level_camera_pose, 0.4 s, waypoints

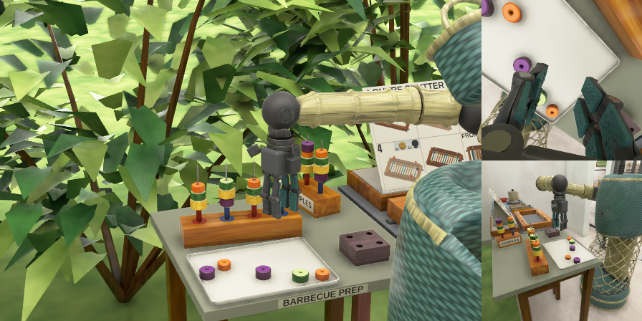R 84 738 1673, 0 100 0, 73 0 69, 46. Camera 891, 0 35 94, 100 1 0
R521685668500600500573500569046

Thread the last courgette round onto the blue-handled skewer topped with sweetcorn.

R530704650500600500533500594046
